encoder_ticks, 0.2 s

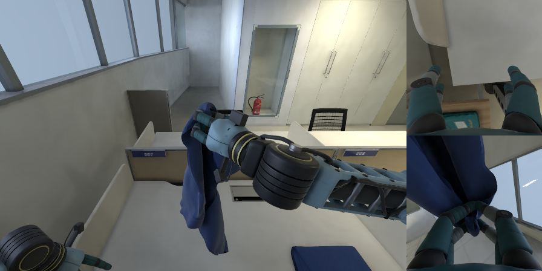R joints 88 43 -71 133 20 -63 2, 505 2 1439, 87 50 -4, -46 83 31, 0, tips 19 -2 131, 19 6 132, -19 9 130, -19 -8 129. L joints -26 60 11 129 54 -84 113, 361 348 1028, 19 -3 -98, -9 -100 1, 112, tips 19 66 131, 19 -66 131, -19 -66 131, -19 66 131. Torso joints 882. Base. Head 0 30. Camera 144 1 1607, 87 0 -50, 0 -100 0
3050,2538,1235,3562,2281,1335,2068,0,19,-2,131,19,6,132,-19,9,130,-19,-8,129,1755,2726,2175,3517,2666,1096,3336,112,19,66,131,19,-66,131,-19,-66,131,-19,66,131,882,0,0,2048,2048,2389

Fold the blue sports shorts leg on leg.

3050,2538,1235,3563,2279,1336,2068,0,19,27,110,19,-36,95,-19,-28,100,-19,28,102,1739,2684,2127,3584,2551,1195,3344,112,19,66,131,19,-66,131,-19,-66,131,-19,66,131,883,0,0,2048,2048,2389
